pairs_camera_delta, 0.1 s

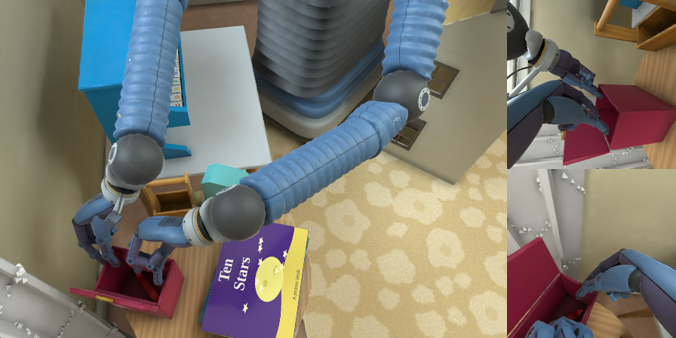R -281 174 761, 6 88 46, -97 -5 22, 2, tips 17 28 145, 16 53 142, 6 36 77, -9 34 62. L -192 189 721, -40 82 42, 88 47 -7, 14, tips 17 -20 145, 15 -61 143, 7 -36 76, -9 -31 70. Camera 1301, 1 -51 -86

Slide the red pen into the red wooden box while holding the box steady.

R: position x=+0 y=+0 z=+0 grip=+9 thumb thumb_x=-1 thumb_y=-8 thumb_z=+0 index index_x=+0 index_y=+8 index_z=+0 middle middle_x=+0 middle_y=-1 middle_z=+0 ring ring_x=+0 ring_y=+0 ring_z=+2 | L: position x=+26 y=-9 z=-36 rotation rx=+0.2 ry=+0.0 rz=+0.1 grip=-1 thumb thumb_x=-1 thumb_y=+0 thumb_z=+0 index index_x=+0 index_y=+0 index_z=+0 middle middle_x=+0 middle_y=+1 middle_z=+2 ring ring_x=+0 ring_y=+0 ring_z=+0
